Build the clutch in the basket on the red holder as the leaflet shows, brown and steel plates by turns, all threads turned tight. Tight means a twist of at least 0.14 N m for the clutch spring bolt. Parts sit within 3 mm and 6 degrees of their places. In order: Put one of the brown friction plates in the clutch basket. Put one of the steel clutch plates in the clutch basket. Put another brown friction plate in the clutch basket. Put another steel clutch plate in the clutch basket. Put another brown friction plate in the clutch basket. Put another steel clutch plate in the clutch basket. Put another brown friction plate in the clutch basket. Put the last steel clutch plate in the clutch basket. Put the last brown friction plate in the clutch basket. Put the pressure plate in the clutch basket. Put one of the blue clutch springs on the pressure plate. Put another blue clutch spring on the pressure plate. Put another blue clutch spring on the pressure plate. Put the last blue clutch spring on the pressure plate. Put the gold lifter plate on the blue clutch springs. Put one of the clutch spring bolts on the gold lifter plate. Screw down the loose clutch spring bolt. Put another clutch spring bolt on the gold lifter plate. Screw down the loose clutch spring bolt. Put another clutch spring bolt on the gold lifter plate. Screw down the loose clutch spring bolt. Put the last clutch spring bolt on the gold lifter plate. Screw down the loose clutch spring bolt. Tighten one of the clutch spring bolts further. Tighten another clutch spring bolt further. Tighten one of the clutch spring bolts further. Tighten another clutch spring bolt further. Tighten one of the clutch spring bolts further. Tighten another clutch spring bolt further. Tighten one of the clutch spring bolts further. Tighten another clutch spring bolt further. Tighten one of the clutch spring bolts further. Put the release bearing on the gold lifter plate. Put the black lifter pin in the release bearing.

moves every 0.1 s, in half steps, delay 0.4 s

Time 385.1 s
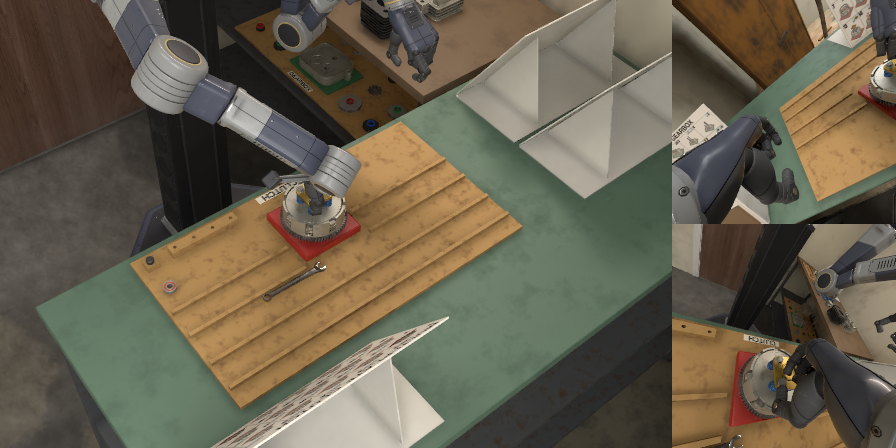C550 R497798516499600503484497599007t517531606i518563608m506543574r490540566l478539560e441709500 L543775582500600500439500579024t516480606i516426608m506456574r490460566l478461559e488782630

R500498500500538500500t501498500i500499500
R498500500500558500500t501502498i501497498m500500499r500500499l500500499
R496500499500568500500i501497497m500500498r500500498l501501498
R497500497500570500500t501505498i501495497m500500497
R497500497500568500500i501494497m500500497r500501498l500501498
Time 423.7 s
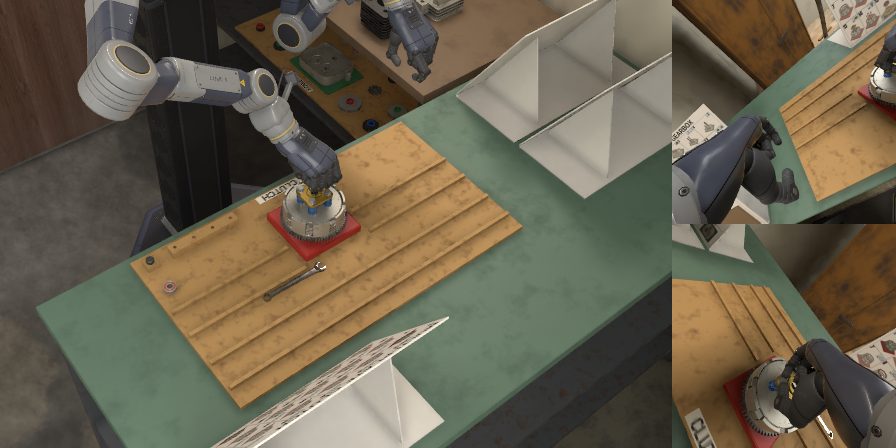C550 R499799528503600498592496461000t517535606i519556607m506544568r490541561l479540555e424707494 L543775582500600500439500579024t516480606i516426608m506456574r490460566l478461559e488782630

R499504504502536500500i500486491
R499504504500536502500t504515492i501485490m500500499e530524511
R498504501500532502500
R498504501500520500500t505516490r500501499l500500499
hold
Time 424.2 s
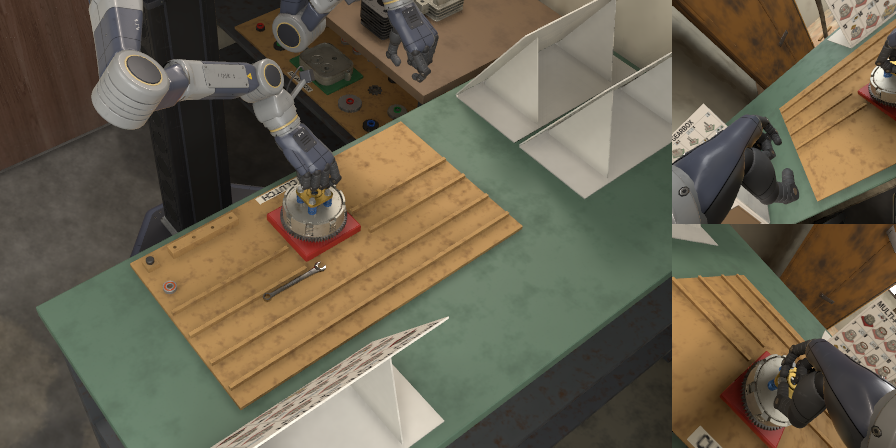C550 R498799528503600498579496438000t517535606i522556608m506544567r490542560l478541554e428714495 L543774582500600500439500579024t516480606i516426608m506456574r490460566l478461559e488782630

R498504501500504502500t506517489i504484488m500500499
hold
Rt506518489i504483488r500500499
R498504501502502500500t504515492i503486491
Rt501505497i501495497
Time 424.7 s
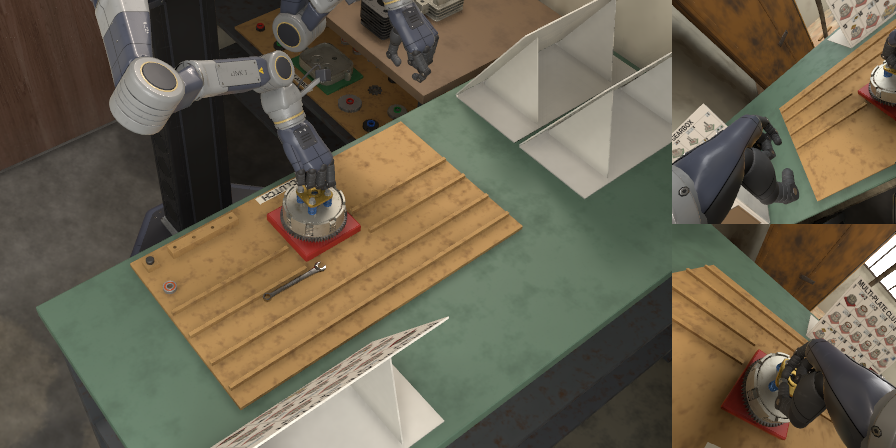C550 R499799528503600497561496421000t516535606i519556608m506544566r490542559l478541553e432718497 L543775582500600500439500579024t516480606i516426608m506456574r490460566l478461559e488782630

R498502501t500499500i500501500r500500501
R498494501501500502500t500497500i500502500
R500486500t500496501i499504500
R506482491500504500500t500496500i499504500
R511486482500508500500t500499500i499504500m500500504r500500502l500500502
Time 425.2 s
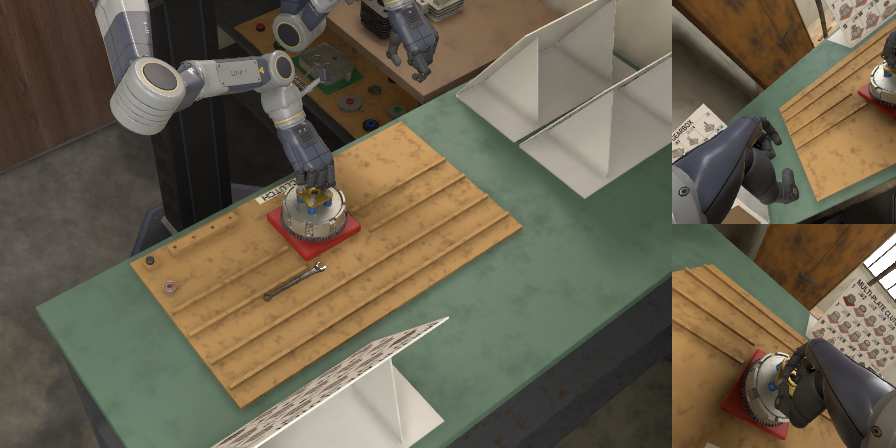C550 R498799528503600496561495421000t516535606i519556608m506544565r490542558l478541553e433718497 L543775582500600500439500579024t516480606i516426608m506456574r490460566l478461559e488782630

R513492479500510500500t501500500m500500506r500499504
R515496479500508500500m500500506r500499504l501498503e506494501
R515500479500508500500m500500505r500498503l501498503e508494502
R515500481500508500500i500500499m500500502r500499503l501499503
R509504490m500500502l500500502
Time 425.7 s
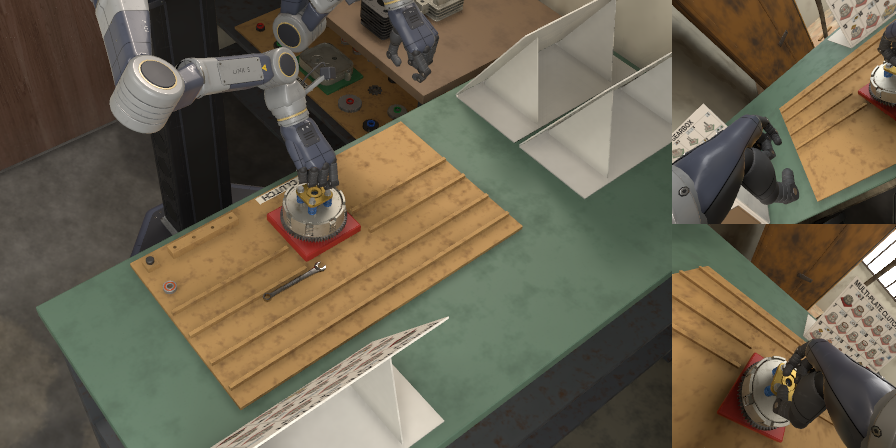C550 R500796526502600497559497419006t516531606i518561608m506544566r490542559l478541553e432717497 L543775582500600499439500579024t516480606i516426608m506456574r490460566l478461559e488782630

R502512499r500500502l500500502
R498514501
R498510501l500500501
hold
Rt501500500
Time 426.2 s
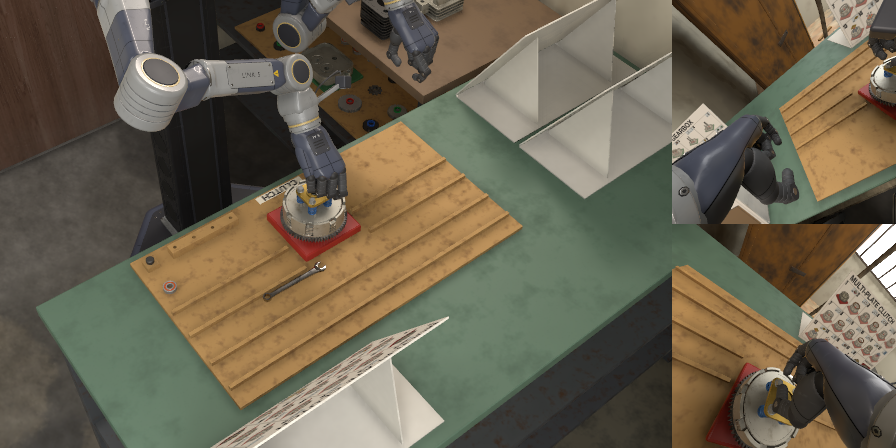C550 R504797521501600497553497415006t517532606i518562608m507543573r490540565l479539558e434716498 L543775582500600500439500579024t516480606i516426608m506456574r490460566l478461559e488782630

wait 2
Rt501505500i501495500
hold
R498502500t500504500i500495500
R498502500i500495500
R498504500t500499500i500495500
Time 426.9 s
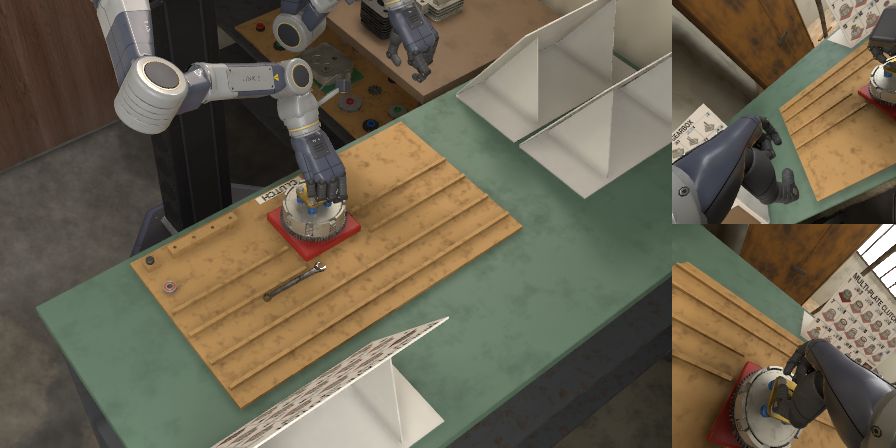C550 R504799521501600497553497415006t517532606i518562608m507543574r490540566l479539559e434718498 L543775582500600500439500579024t516480606i516426608m506456574r490460566l478461559e488782630

R498506500498502500500t501502498i501497498
Rm500500499r500500499l500500499
R498506501500504500500t501505498i501496498m500500498r500500498
R498506501500516500500m500500497l500501498
R498506501500528500500t501505498i501494498r500501498e522516511
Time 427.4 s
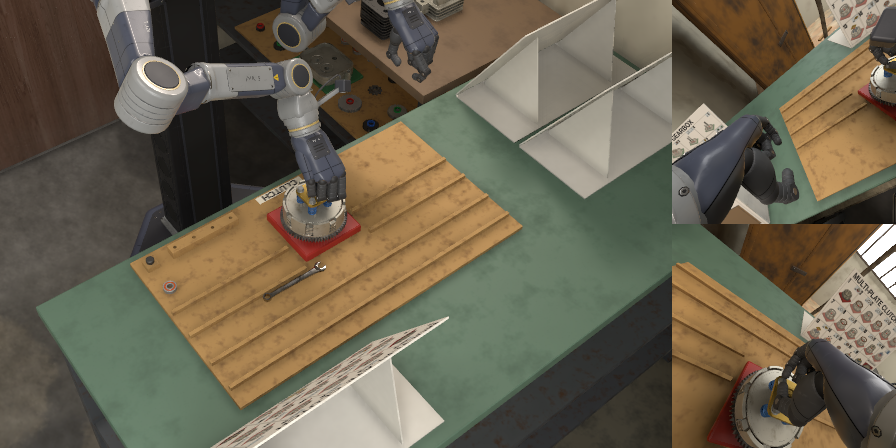C550 R504799521501600497553497415000t517535607i519556608m507543574r490540566l479539559e434718498 L543775582500600499439500579024t516480606i516426608m506456574r490460566l478461559e488782630

R498508501500532500500
R498508501498532500500t502507497i501493497m500500499r500500498l501500499
R498506501498532500500
R498506501500532500500t503508497i501492496m500500498l500500499e525516516
R498506501500534500500
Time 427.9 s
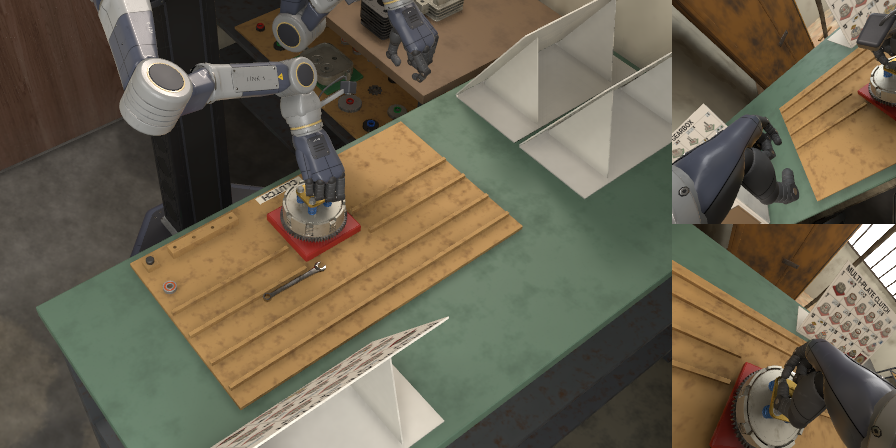C550 R504799521501600497546497411000t517535606i519555608m507544572r490540564l478539558e436720499 L543775582500600499439500579024t516480606i516426608m506456574r490460566l478461559e488782630

R496506501500532502500t504509496i501490494r500501499l500500499
R496506501500520502500
Rt504511495i501489493m500500499
hold
hold
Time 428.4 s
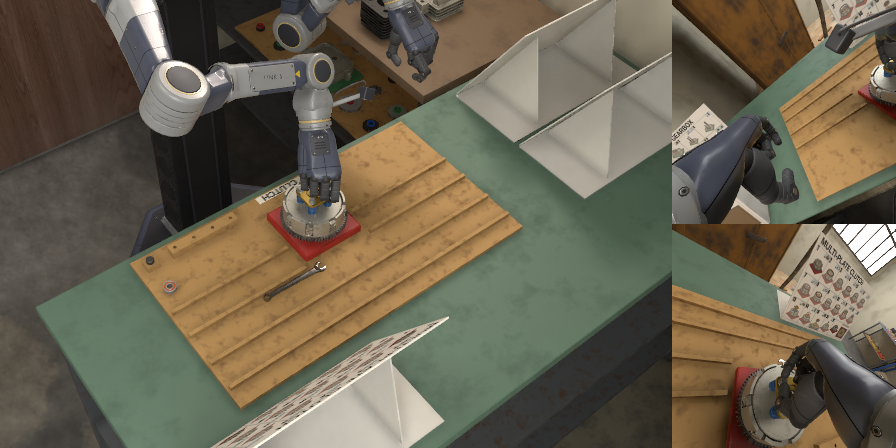C550 R504799521501600496514496401000t515535606i520556608m507544569r490540562l478540556e442724503 L543775582500600499439500579024t516480606i516426608m506456574r490460566l478461559e488782630

R494506501502514500500t506512495i503487492m500500499r499500499l500501499
R494506501502528500500
R491506502500534500500t506514494i503486491r500500498e519514517
R495506503500532500500
R498506501500532500500
